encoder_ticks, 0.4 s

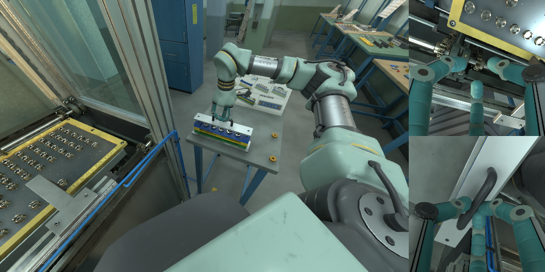R joints 98 56 -90 106 -126 118 62, 478 -319 144, 2 -4 -100, -61 79 -5, 6, tips 0 -16 146, 6 6 143, -5 6 143. L joints 121 83 -97 111 -134 144 -25, 349 470 225, 0 0 -100, 100 2 0, 32, tips 0 24 147, 21 -12 147, -20 -12 147. Torso joints 398. Base. Head -27 47. Camera 97 -35 532, 61 -31 -73, -45 -89 0
3163,2685,1022,3251,611,3391,2754,6,0,-16,146,6,6,143,-5,6,143,3430,2987,940,3307,526,3681,1762,32,0,24,147,21,-12,147,-20,-12,147,398,0,0,2048,1743,2583

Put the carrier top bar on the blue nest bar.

3160,2686,1021,3252,610,3387,2749,0,0,2,136,-7,-4,132,9,-5,132,3430,2987,940,3308,526,3681,1762,31,0,24,147,21,-12,147,-20,-11,146,398,0,0,2048,1743,2583
